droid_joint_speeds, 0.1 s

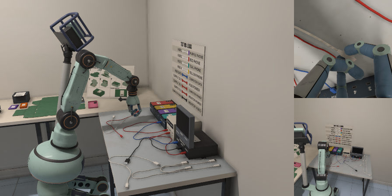R joints -16 3 111 -5 54 -13, 398 109 40, 0 0 -100, 85 52 -1, 20, tips 0 28 103, 13 4 133, -12 2 133. Torso joints 74. Base. Camera 89 -1595 710, 22 93 -30, 97 -24 -2

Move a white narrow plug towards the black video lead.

[0.10, -0.20, -0.21, 0.05, 0.40, 0.68, 0.96, 0.000, 0.000, 0.000, 0.000, 0.000, 0.000, 0.000, 0.000, 0.000, 0.000, 0.000, 0.000, 0.00]
